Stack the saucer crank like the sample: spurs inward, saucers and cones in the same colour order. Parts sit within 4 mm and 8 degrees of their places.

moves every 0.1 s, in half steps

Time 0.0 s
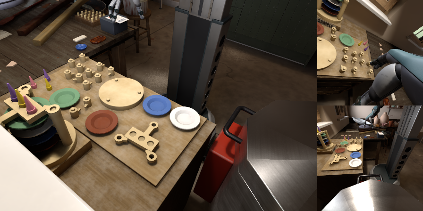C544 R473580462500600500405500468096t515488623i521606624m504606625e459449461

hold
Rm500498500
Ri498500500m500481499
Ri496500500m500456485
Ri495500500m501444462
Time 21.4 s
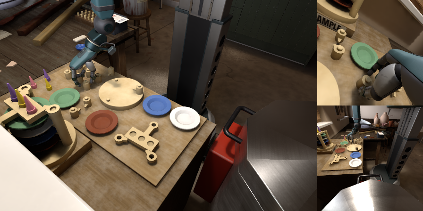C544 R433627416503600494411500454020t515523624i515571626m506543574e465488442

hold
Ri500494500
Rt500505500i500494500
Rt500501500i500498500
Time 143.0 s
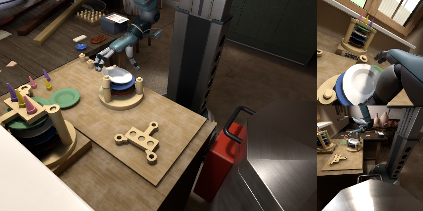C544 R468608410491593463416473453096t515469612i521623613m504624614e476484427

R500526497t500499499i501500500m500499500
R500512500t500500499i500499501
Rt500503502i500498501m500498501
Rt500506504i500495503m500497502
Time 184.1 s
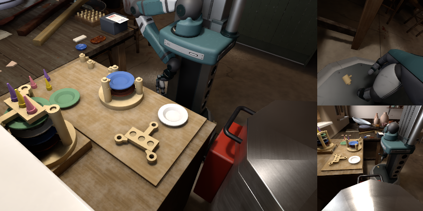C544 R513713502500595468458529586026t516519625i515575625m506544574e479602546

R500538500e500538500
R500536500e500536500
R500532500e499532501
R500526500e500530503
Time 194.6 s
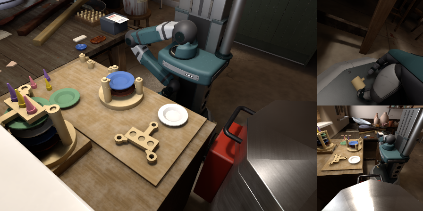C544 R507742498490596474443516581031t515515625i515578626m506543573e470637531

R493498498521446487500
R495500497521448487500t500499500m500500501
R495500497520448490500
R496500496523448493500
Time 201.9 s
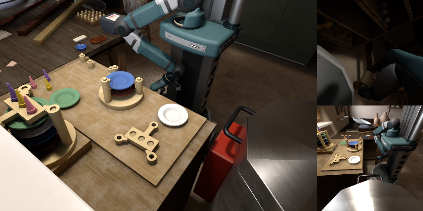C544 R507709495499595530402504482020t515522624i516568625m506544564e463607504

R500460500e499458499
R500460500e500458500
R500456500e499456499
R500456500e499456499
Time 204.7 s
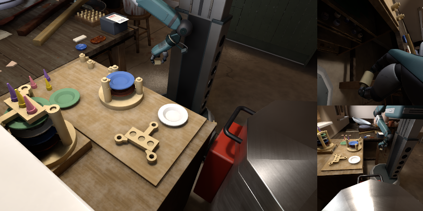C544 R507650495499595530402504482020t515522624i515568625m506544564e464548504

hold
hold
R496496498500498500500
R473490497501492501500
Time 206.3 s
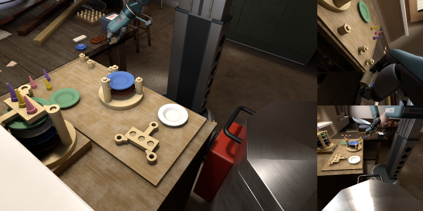C544 R451611477470588536424500435020t515522624i515569625m506544564e455482476

R428458412507466507500
R430476402507468507500
R434490398505468509500
R436498394505470509500
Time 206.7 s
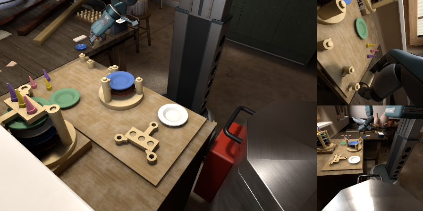C544 R436607457457584531442500419020t515522624i515569625m506544564e461473463

R436504394505472509500
R437512395504474507500
R441526400504478507500
R457560424501484507500
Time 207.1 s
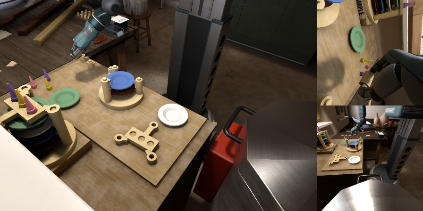C544 R422611436447581526457501410020t515522624i515569625m506544564e464476453

R473590449501490504500
R490594474500494503500
R499578490
R504552499
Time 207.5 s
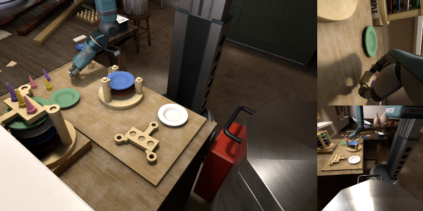C544 R420628431445580524460500408020t515522624i515569625m506544564e461494448

R503530500
R501514499
hold
hold
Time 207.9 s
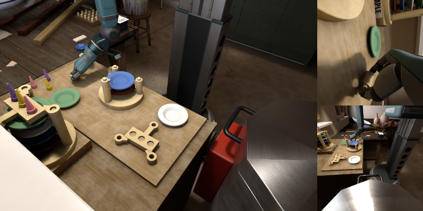C544 R420631431445580524460500408019t514522624i515569625m506544564e461499448

hold
Rt501503500i501497500
Rt501500500i500499500
Rt500498500i500502500
Rt500496500i500504500
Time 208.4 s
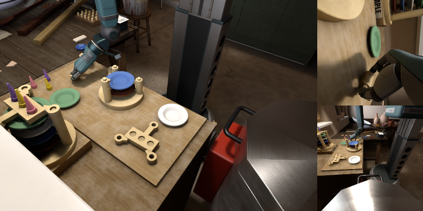C544 R420631431445580524460500408021t514521624i515570625m506544564e461498448

Rt500489500i500513500m500500503
Rt501490500i500514500m500499506
Rt501493500i500509500m500500506
Rm500500506
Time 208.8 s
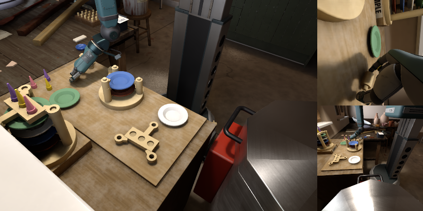C544 R420631431445580524460500408037t514512624i515583625m506544569e461499448

Ri500499500m500500504
Rm500500503
R500484500499502499500m500500502
R500456503
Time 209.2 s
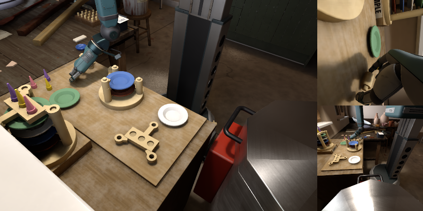C544 R420631431445580524460500408037t515511624i515582625m506544573e461497448

R500446506494512487500
R501458510485528471500
R499474514476544460500t500511500i500489500
R500484516473552460500t500504500i500497500
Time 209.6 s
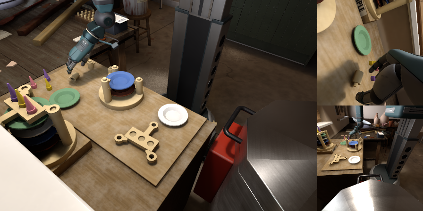C544 R421622433464590524444499417035t515512624i515581626m506544574e462485451

R500488518471554464500t500504500i500496500
R502490517469556471500t500503500i500495500
R502492517468558475500i500494500
R503492519466558479500
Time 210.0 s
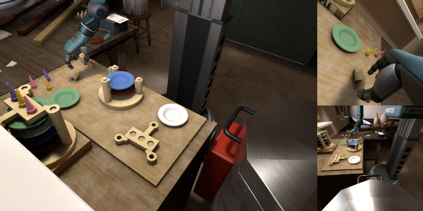C544 R422620435491599512418499442027t515517624i515575626m506544574e461480455

R504492520464558484500t500504500
R506494522463558488500t500502500i500496499
R507496520461556492500t501506499i501493498m500500497
R510496520458556495500t500501500i500498500m500499500
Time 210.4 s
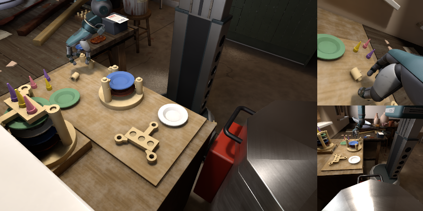C544 R424619438502599486402500481021t515521624i515570625m506544574e460480459

R511494522456556499500i500503500m500500501
R514496522453552504500t500499501
R516498524451550511500
R518498524449546515500
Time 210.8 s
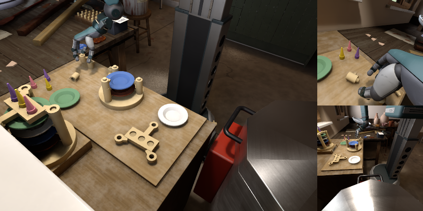C544 R426617441490589456402500521020t515522624i515571625m506544574e458485461

R517498522452538515500
R516500518461528516500i500500501
R511500512474518513500
R504500504487508506500
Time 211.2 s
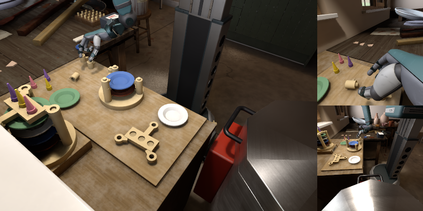C544 R429616445468570436411500545021t515522625i515572625m506544574e455496463

Ri500499500
hold
hold
R484512485511492501500
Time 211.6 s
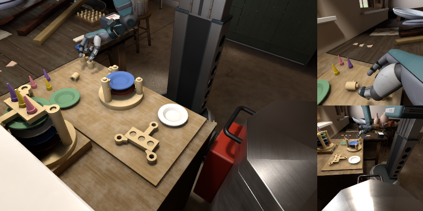C544 R428616445466567434411500546021t515522625i515572626m506544574e455497463

R468526467520482501500
R453544450528474502500
R451556445532470503500
R464554460524478503500
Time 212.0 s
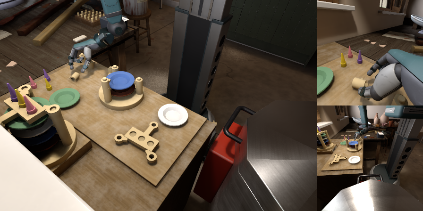C544 R419626435476579444404490528021t515522625i515572626m506544574e456500459

R484544482511490501500t500506500i500494500
R496526496
Rt500506500i500494500
Rt500505500i500494500
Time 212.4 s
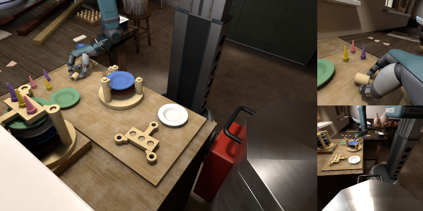C544 R418631434477580445404490525012t515528625i515566626m506544574e457506457

Rt500501500i500498500
Rt500504499i500495499m500500499
Rt500507498i501493498m500500497
hold
Rt500509498i501491498m500500497
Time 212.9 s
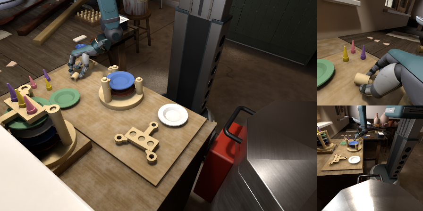C544 R418631434477580445404490525011t515528625i515565626m507544572e457506457

Rm500500497
Rm500500497
R500496500t501508498i501492498m500500497
R500474500504496499500
R499452499511492498500m500500497
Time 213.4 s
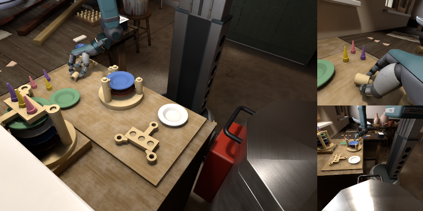C544 R418630434477581445404490525011t515528625i515564626m507544568e457503457

R496456493523484496500
R495474488534474494500
R497488487540468494500m500501498
R498494489539464495500
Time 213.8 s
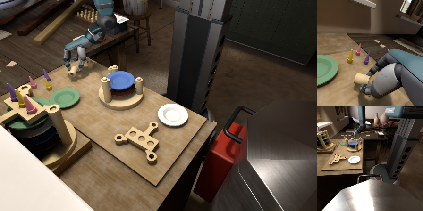C544 R418623433489592462401490505011t515528625i515564626m507544566e458491457

R498498489537462499500
R498498489537460502500
R499500487535460504500
R501498489532460506500
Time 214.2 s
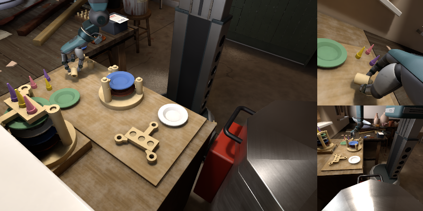C544 R418623432495598483403491478012t515528625i515564626m507545565e460487455

R501500489531460510500
R504500489529458512500
R505502490529458515500
R505500490527458516500
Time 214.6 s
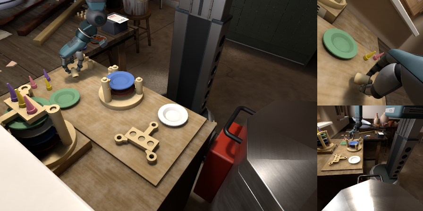C544 R418623430489599504414493449012t515528625i515564626m507545565e461486452

R505502490527460519500
R506502492526460523500
R507504493524462524500
R507504493524462527500
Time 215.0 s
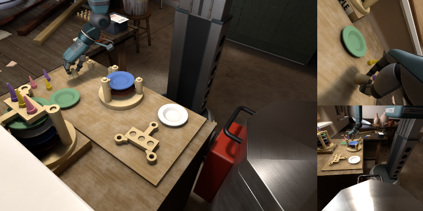C544 R419624429468593518437494423012t515528625i515564626m507545565e462488450

R506504492522464531500
R507504493522466534500
R509506495520468535500
R507506496519470539500
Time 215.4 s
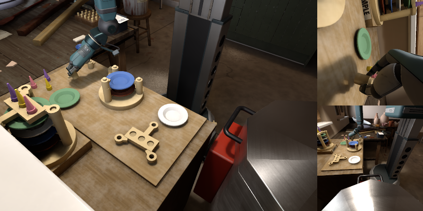C544 R419624428442579521460495408012t515528625i515564626m507545565e462493447

R507508496516474539500
R506512495513480536500
R503520497508488525500
R501524499503494513500
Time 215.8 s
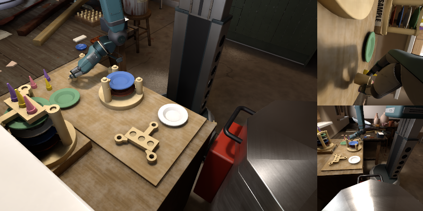C544 R419626427422560518476497403012t515528625i515564626m507545565e462504445

R503516500
hold
R500500500500500500500
hold
Rt500506499i501494499
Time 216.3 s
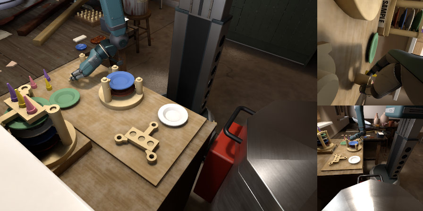C544 R419628427421558517477497403012t515528625i515564626m507545565e463507445

Rt500502500i500498500
Rt500499500i500501500
Rt500497500i500503500
Rt500495500i500505500
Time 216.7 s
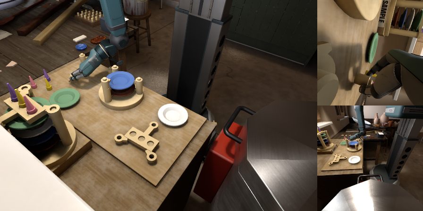C544 R419628427421559517477497403014t515527625i515566626m507545565e463506445

Rt500493499i500508499m500500502
Rt500496499i500505499m500499506
Ri500502499m500498508
R499498499t500501500
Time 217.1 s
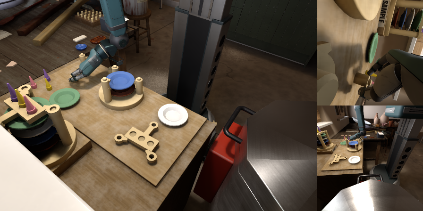C544 R419628427421559517477497403022t515521624i515572625m507544570e463506445

R499484499i500499500m499500504
R500470500
R500462500
R500464500m500500501
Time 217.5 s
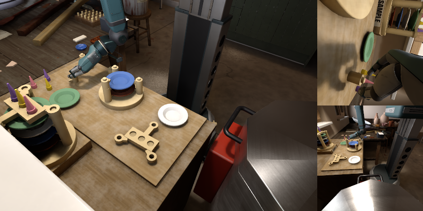C544 R419623427421559517477497403021t515522624i515572625m506544573e463501445

R500478500
hold
hold
hold
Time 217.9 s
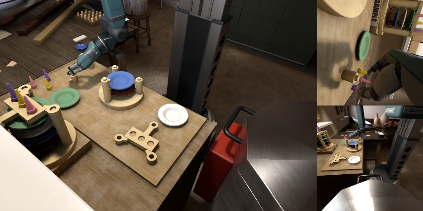C544 R419620427421559517477497403020t515522624i515572625m506543574e463498445

R504490510498506489500
R506482519494512478500
R508480527488522465500
R511488533484530455500
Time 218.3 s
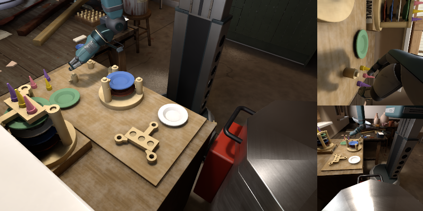C544 R421617431436573521465496406020t515522624i515572625m506543574e463491447

R512490535482536455500
R509492535479540458500
R508494533477544462500
R508494533477546465500
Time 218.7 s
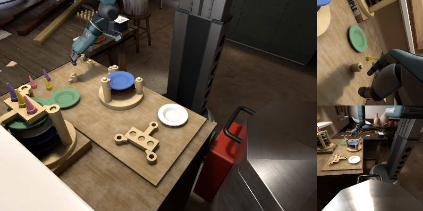C544 R425617438468592522438497422020t515522624i515572625m506543574e462480453

R509494532475546469500
R508496533475548474500
R508498533473550478500
R508496530470552481500
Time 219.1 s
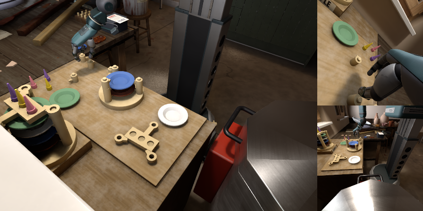C544 R428616444492599510414498449020t515522624i515572625m506543574e461476458

R509496532470552484500
R511498533470552487500
R511500533468552491500
R512500532468550494500
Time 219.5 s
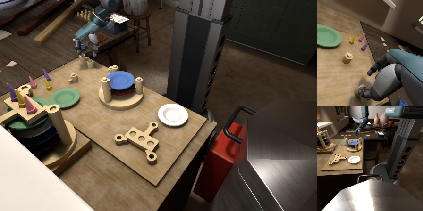C544 R430616450500599488401498486020t515522624i515572625m506543574e460476464

R515500535466550498500
R518500535465550499500
R519500537463550503500
R519502537461548508500
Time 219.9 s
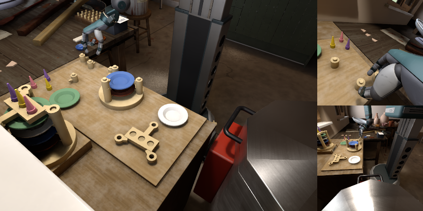C544 R434615456491593464403499522020t515522624i515572625m506543574e457480469

R522502537461546510500
R522504537461544513500
R521506532467536514500
R517508525477524513500
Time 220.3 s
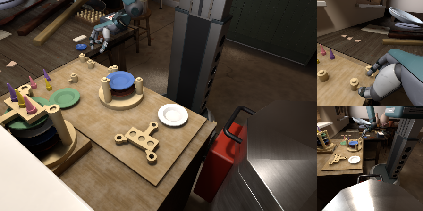C544 R437616462472581448412500548020t515522624i515572625m506543574e454490473

R509506513487512509500
hold
hold
hold
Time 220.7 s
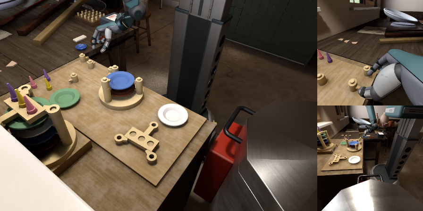C544 R438616463466576445415500552020t515522624i515572625m506543574e453495475

R487508488509490495500
R473516473519480488500
R461524459529468485500
R456530453533462486500
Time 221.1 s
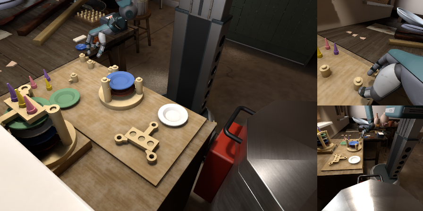C544 R432621457481586454407499537020t515522624i515572625m506543574e454491471

R465538464526470490500
R480540480516482494500t500504500i500495500
R493526493
Rt500504500
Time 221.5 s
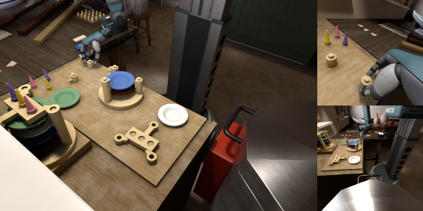C544 R429627454490591461403500526015t515526624i515568625m506543574e454493468

R500500500500500500500t500504500i500495500
Ri500495500
Rt500504500i500495500
Rt500502499i500498499
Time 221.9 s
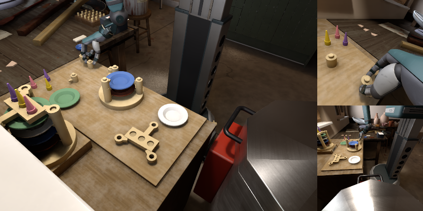C544 R429627454490591461403500526012t515527625i515565626m506543574e454493468

Ri500498499m500500498
Rm500500497
Rt500503500
Rm500500498
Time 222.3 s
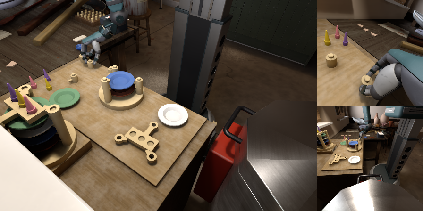C544 R429627454490591461403500526013t515527624i515565625m506543571e454493468

hold
hold
R499500496511486498500
R498500494526470496500
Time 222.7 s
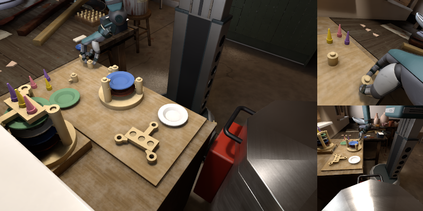C544 R429627453493594465402500519012t515527625i515565625m506544571e454492468

R496500493536458495500
R498500494540452497500
R499498493540448502500
R501500492539446505500
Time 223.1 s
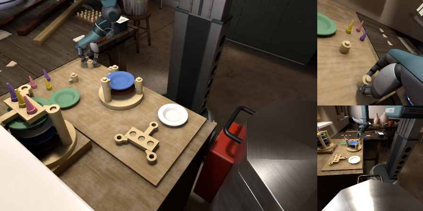C544 R429628453500600492401499484012t515528625i515565625m506544571e456488466

R502500490536444508500
R503500492536446511500
R503500495530452513500
R503500495525462513500m500500499
